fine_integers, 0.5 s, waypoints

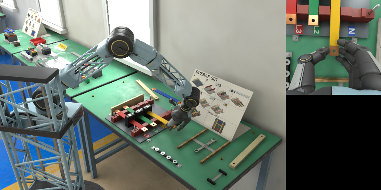R 279 -623 52, 27 37 -89, 81 -59 0, 26, tips 0 -24 176, 30 19 178, 0 26 179, -30 19 177. Base. Camera -1123 -823 1066, 84 23 -49, 24 -97 -4
27853,-62259,5249,-25535,-12946,-6111,2593,0,-2353,17580,3034,1912,17758,0,2570,17853,-3034,1883,17725,0,0,0

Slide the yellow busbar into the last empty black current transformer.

29260,-60601,4901,-24689,-12650,-7461,1129,0,-2217,17568,3034,2020,17761,0,2086,17770,-3034,2183,17725,0,-1,0
